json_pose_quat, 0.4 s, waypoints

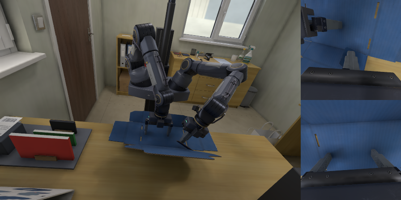R 508 -33 15, 1 0 -100, 0 100 0, 110. L 580 85 52, -2 -36 -93, 3 93 -36, 0. Base. Camera 1058 -146 560, -85 8 -53, 2 99 12
{"right": {"position": [0.508, -0.033, 0.015], "rotation": [0.004, -0.001, 1.000, 0.000], "gripper": 0.110}, "left": {"position": [0.580, 0.085, 0.052], "rotation": [0.005, -0.016, -0.983, 0.184], "gripper": 0.000}, "base": [0.000, 0.000, 0.000]}

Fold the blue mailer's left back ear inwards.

{"right": {"position": [0.505, -0.033, 0.006], "rotation": [0.000, -0.003, 1.000, 0.000]}, "left": {"position": [0.584, 0.079, 0.045], "rotation": [0.003, -0.015, -0.984, 0.179]}}
